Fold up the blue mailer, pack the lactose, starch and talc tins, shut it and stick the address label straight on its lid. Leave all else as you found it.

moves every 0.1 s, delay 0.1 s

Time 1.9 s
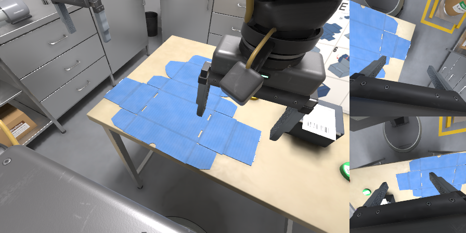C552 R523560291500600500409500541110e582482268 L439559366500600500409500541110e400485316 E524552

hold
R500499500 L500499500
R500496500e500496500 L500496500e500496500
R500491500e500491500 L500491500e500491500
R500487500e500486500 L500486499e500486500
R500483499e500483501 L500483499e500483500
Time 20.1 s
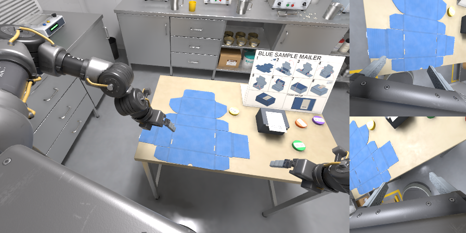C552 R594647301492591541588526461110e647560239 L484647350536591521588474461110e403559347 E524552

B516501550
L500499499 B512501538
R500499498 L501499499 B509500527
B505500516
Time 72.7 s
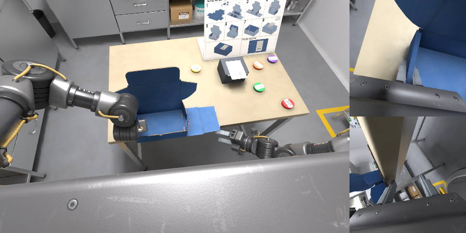C564 R548692321426550544543587475062e628604281 L455677328492587548599500516009e408586315 E494563

R496453503501493494500
R489454506502489490500
R484457509503486486500
R478460514503484485500e500466529
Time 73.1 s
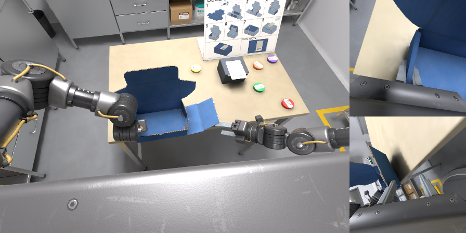C564 R545674323427558537555581482061e636589284 L454677328493587548599499517009e407587315 E494563

R472463517503483485500e490471537
R468467519503484486500e480477542
R464472519503486487500e473481545
R461478518502488488500e464483549
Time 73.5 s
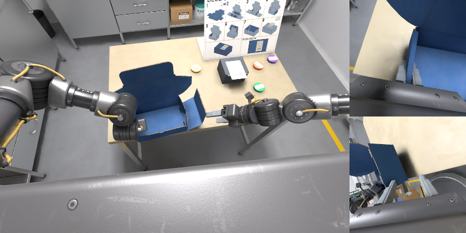C564 R534660329434571524573568500061e634577297 L454678328492588547598499519010e407587315 E494563

R459484517502490488500
R460491511503493488500
R464498505505497489500
R468502501506500488500
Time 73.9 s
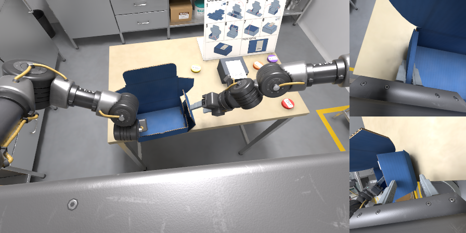C564 R519654334444580520583555512062e618572316 L455677328492588548599500517010e408587315 E494563

R471505500508502486500
R476510501510503482500
R480515503512503479500
R485521506513503478500
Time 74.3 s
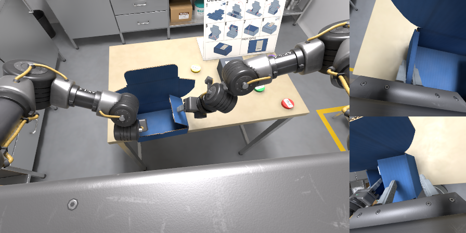C564 R508657334463587531593534516062e595571329 L454677328492587548599500517009e407587315 E494563

R489525507513503480500e412504513
R496527508511503482500e427511503
R501528509509503486492e448517496
R504526507505502491500
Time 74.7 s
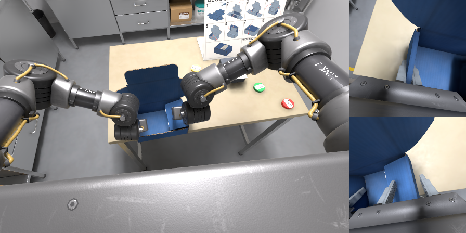C564 R505666337487587547599506516062e563573335 L455677329492587548598500517009e408587315 E494563

R505523505502501495486
R506518503
R506512502500501499466
R504505501
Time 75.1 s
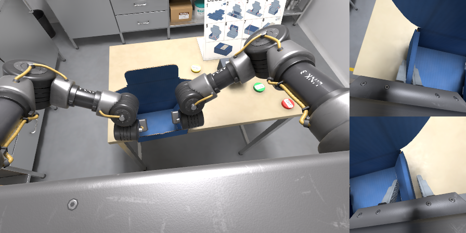C564 R506674338492587550599500515042e557579333 L455677328492587548599500517009e408587315 E494563

R503499501500500500465
hold
R503501502500500498490
R502502502500501498491
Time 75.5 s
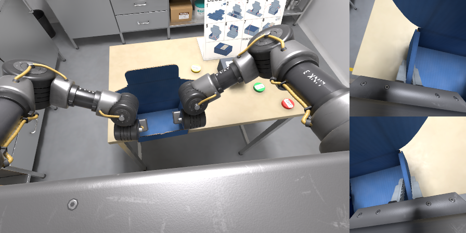C564 R507674338491586550599502515018e559579333 L455677329492587548599499517009e408587315 E494563

R501502501500501498500
R501506501
R501510501500500498494
R501514501500501498504
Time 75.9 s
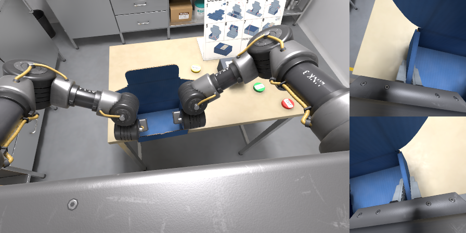C564 R507674339491586550599502515014e559579333 L455677329492588547599500517009e408587315 E494563

R501517501
R501513501499501499504
R501509501
hold
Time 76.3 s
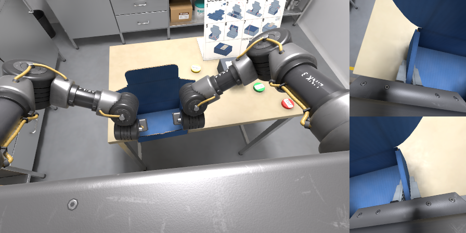C564 R507677339491587549599501515012e559581333 L455678329492588547598500517009e408587315 E494563

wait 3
R501501501501501499536
R501495501
R501492502
R500492502
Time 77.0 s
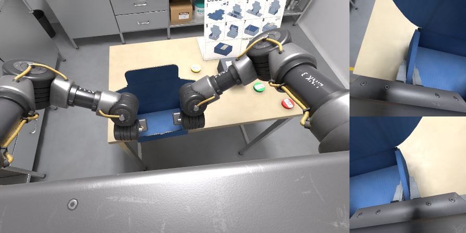C564 R507676338492587549599501515012e559580333 L455677328492587548599499517009e408587315 E494563

R499496500500500499488
hold
R499500501500500500500
R500501501500500500470
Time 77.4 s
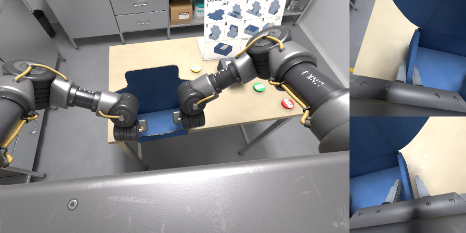C564 R507674339493587549599500515030e558579333 L455677328492587548599500516009e408587315 E494563

hold
R500500500500501500500
hold
R499500501500501500497
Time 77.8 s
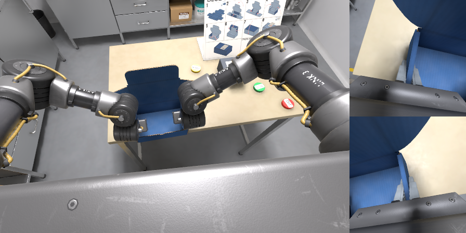C564 R507674338492587549599500515009e558579333 L455677328493587548599500516009e407587315 E494563

hold
R499501501
R500504501
R500507500
R500509500500501500509
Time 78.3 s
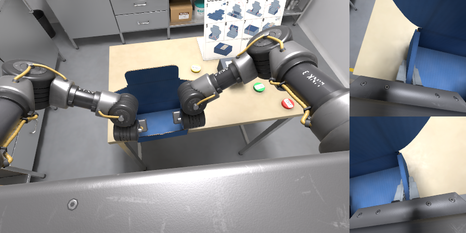C564 R507674339492586550599500516009e559580333 L455677328492587548599500516009e408587315 E494563

R500512500
R500510500
R500510500
R500509501
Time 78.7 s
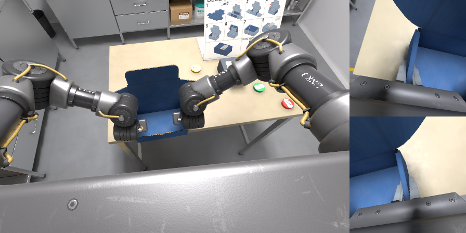C564 R507677339492587549599501515010e559581333 L455677328492587548599500516009e407587315 E494563

hold
hold
hold
R500503502503501500490 L499501501
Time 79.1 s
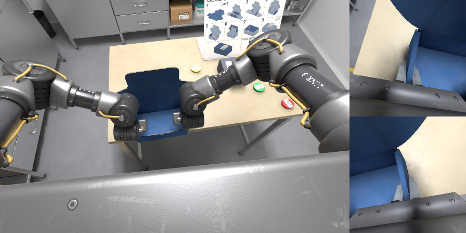C563 R507677339492588547599500515010e559581333 L455677329492587549599500517009e408587315 E494563

R500499502 L499499501
R500495502 L499496501
R500492502 L499492500
R501493501 L500493498
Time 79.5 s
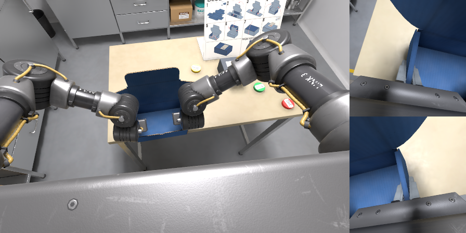C564 R507677338492587549599500515009e559581332 L455676328492586550599500516009e408587314 E494563

R501497500
hold
hold
hold
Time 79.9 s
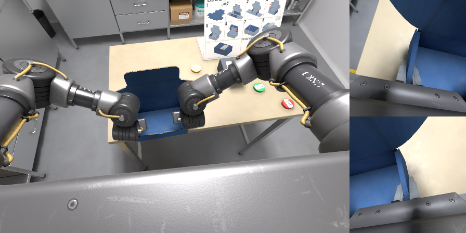C564 R507675338492587549599500515009e559580333 L454675328492586550599500517009e408586315 E494563

hold
B509500500
B523500500
L500501502 B534500501
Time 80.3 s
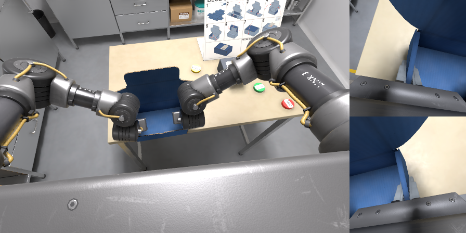C563 R507675339492587549599500515009e559580334 L454675329492586550599499517009e408586316 E494563

B535500502
B527500502
hold
hold
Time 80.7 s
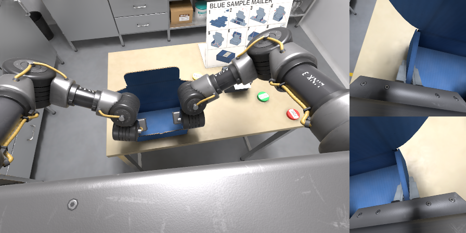C564 R507676337492587548599500515009e559580329 L455676327492587549599500516009e409586312 E494563

hold
hold
hold
hold
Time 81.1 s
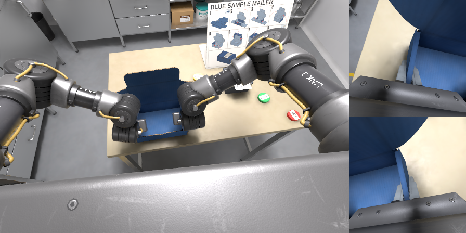C563 R507674338492587550599500515009e559581334 L454674329492586550599499516009e409586317 E494563

hold
hold
hold
hold
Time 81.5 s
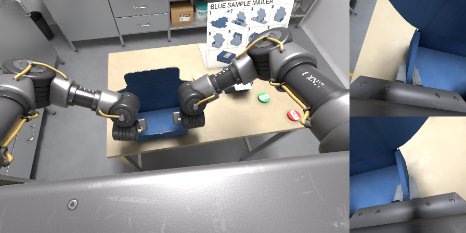C564 R507675337492587548599500515009e559580330 L455675328492587549599500516009e409586313 E494563

R500503498500500500500 L500503498500500500500
R500510502 L500509502
L499508503
R500503501500500500527 L500503501500500500527
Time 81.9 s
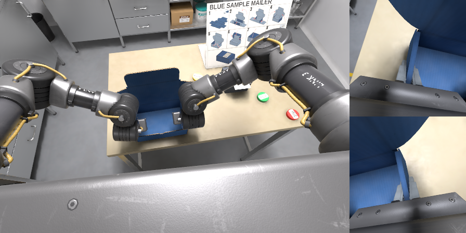C564 R507676339492587549599500516009e559581333 L454676329492586550599500516009e408587315 E494563

hold
hold
hold
hold
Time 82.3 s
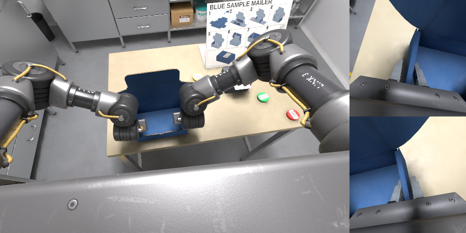C564 R507677339492587548599501516027e560581333 L454677329492587549599500517034e407587315 E494563

hold
R500499499500500500500 L500498499500500500500
R501484493493500502500 L501485495494500496500
R503467487485499505500 L501469490488501491500
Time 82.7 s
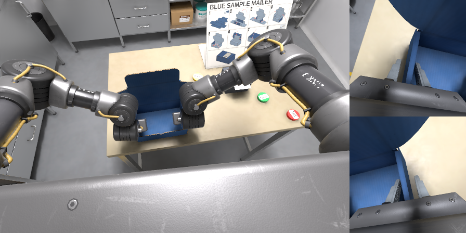C564 R507677338492588548599501516036e560581332 L454677328492587549599500517036e407587315 E494563

R506456483478497511500 L500459485483502483500
R509454482475499516540 L498455482483505478500
R518461488477513515540e562471495 L488454485491514482500
R528473496480529508540 L477456489503524490500
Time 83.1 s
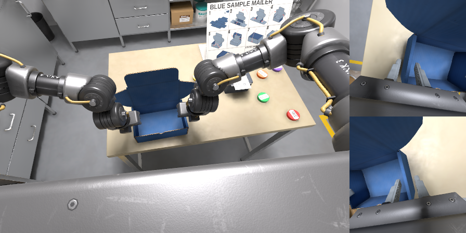C564 R510661332479595523597518514036e578569334 L454662323512595529597483515036e388575311 E494563

R534485503484540499540 L466463493514531498500
R537492508487545494527 L461467498521535504464
R540496511488546491500 L462469505523537506500
R545497513489546491500e511488498 L467468512521538505500
